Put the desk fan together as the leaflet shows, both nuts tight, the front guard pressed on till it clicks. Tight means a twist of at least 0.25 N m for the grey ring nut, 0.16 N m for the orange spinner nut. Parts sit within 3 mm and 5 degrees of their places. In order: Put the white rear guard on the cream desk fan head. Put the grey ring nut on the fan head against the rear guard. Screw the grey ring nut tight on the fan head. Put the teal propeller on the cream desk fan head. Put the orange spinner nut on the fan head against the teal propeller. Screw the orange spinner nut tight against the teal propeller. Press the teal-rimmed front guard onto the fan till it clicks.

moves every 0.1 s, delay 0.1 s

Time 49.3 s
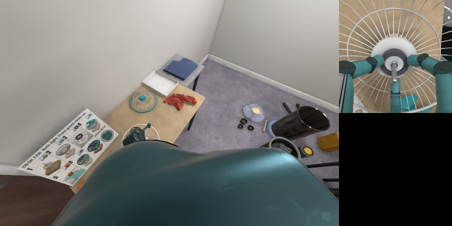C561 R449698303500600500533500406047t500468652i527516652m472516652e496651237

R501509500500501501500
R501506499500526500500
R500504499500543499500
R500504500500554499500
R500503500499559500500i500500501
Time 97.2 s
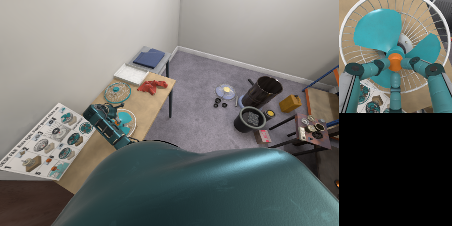C561 R407684333501600500517500401022t500480653i517510653m484510653e457638272

R500505500500467501500
R501509500500494501500
R501508500500524500500
R500506499499547499500
R500505500499558499500
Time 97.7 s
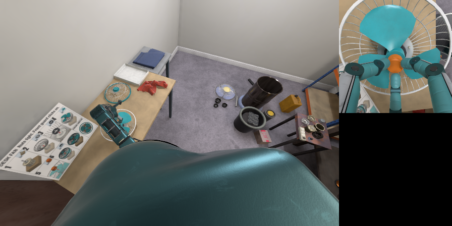C561 R406685333499600501541501409022t500480653i517510653m483510652e460640272

R500505501500561499500
R500505501500561499500
R500505500500562499500
R500505501499562499500
R500503501499558498500m499501502
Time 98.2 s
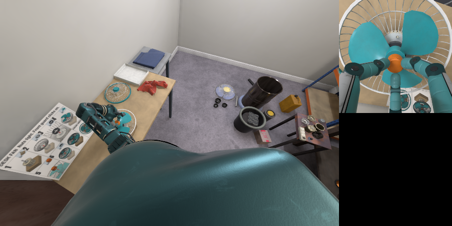C561 R406685333499600500430499429023t500480653i517510653m484510652e447630278

R501499501499537498500
R501494500
R501494500500503499500i500500499
Rm500500499
hold
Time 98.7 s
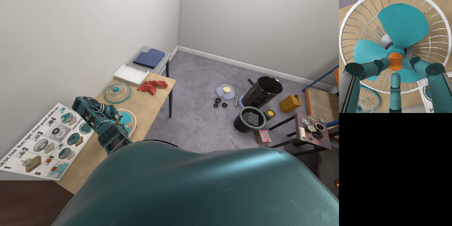C561 R407684333500600500406500465023t500480653i517510652m482510654e441621284

Rm501500499
R500500500500496500500
R500501501500476500500i500500501
R500501500500453500500
R501500499500442500500
